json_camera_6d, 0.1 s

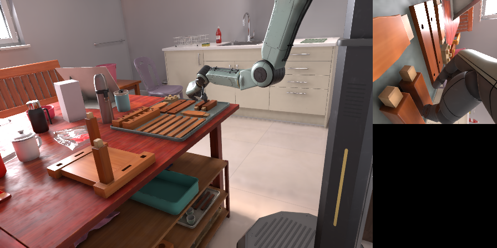R 81 -141 1481, 42 41 81, -85 -12 51, 23, tips 19 26 149, 20 85 150, 8 52 89, -14 49 79. Base. Camera 469, -9 -93 -36
{"arm": {"position": [0.081, -0.141, 1.481], "rotation": [-0.302, 0.905, -0.299, -0.854, -0.117, 0.507], "gripper": 0.023, "thumb": [0.019, 0.026, 0.149], "index": [0.020, 0.085, 0.150], "middle": [0.008, 0.052, 0.089], "ring": [-0.014, 0.049, 0.079]}, "base": [0.000, 0.000, 0.000]}

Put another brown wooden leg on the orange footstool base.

{"arm": {"position": [0.079, -0.136, 1.484], "rotation": [-0.302, 0.905, -0.300, -0.855, -0.118, 0.505], "gripper": 0.023, "thumb": [0.019, 0.027, 0.149], "index": [0.019, 0.085, 0.150], "middle": [0.008, 0.052, 0.090], "ring": [-0.013, 0.049, 0.079]}, "base": [0.000, 0.000, 0.000]}
